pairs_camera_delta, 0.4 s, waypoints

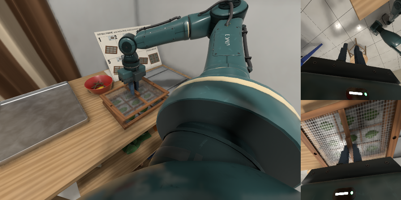R -76 -42 541, 0 75 66, 74 -44 50, 13. L -474 323 88, 1 75 66, 100 6 -8, 22. Base. Head -56 42. Camera 411, 0 -74 -67

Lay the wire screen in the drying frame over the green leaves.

R: position x=+1 y=+4 z=+7 rotation rx=+0.0 ry=-0.4 rz=+0.4 grip=-13 | L: position x=+0 y=+0 z=+0 | base forward=+0 left=+0 turn_left=+0.0
